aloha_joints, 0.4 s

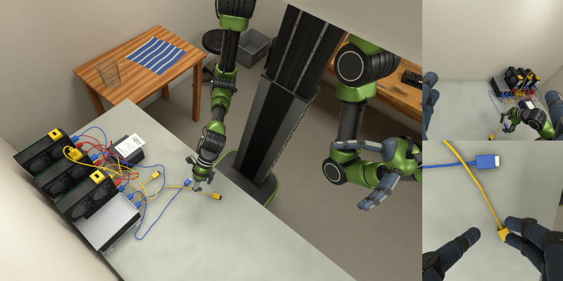R joints -32 -4 107 -15 -66 -149, 448 -7 951, -1 9 -100, -100 -7 1, 30, tips 0 -24 146, 12 23 146, -12 23 147. L joints 66 19 137 132 -107 100, 368 352 1425, 81 -50 -29, -40 -85 34, 126, tips 0 75 145, 12 -74 147, -12 -74 147. Torso joints 768. Base. Camera 804 247 1934, -46 -32 -83, -65 76 7
[1.157, 0.337, 2.398, 2.311, -1.861, 1.740, 1.00, 0.000, 0.075, 0.145, 0.012, -0.074, 0.147, -0.012, -0.074, 0.147, -0.558, -0.073, 1.873, -0.258, -1.147, -2.596, 0.23, 0.000, -0.024, 0.146, 0.012, 0.023, 0.146, -0.012, 0.023, 0.147, 0.768, 0.000, 0.000, 0.000]

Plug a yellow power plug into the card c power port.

[1.157, 0.337, 2.399, 2.311, -1.860, 1.741, 1.00, 0.000, 0.075, 0.145, 0.012, -0.074, 0.147, -0.012, -0.074, 0.147, -0.667, -0.052, 1.730, -0.076, -0.978, -2.887, 0.23, 0.000, -0.024, 0.146, 0.012, 0.023, 0.147, -0.012, 0.023, 0.147, 0.768, 0.000, 0.000, 0.000]
